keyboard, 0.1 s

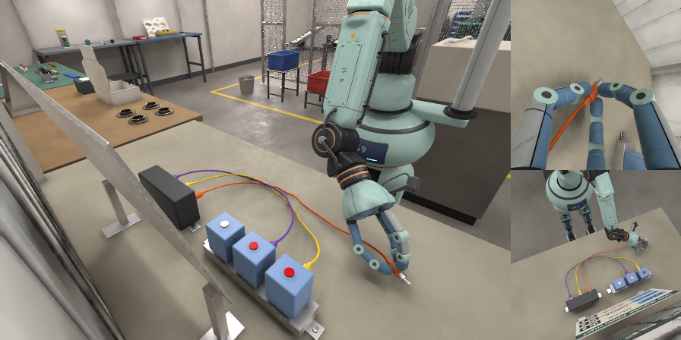R 227 387 283, 28 55 -79, -72 -42 -55, 12, tips 0 -15 146, 10 6 145, -13 9 147. Base. Camera 432, -2 55 84, 100 4 0

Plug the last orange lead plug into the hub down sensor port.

> a1 r1 w1 x12
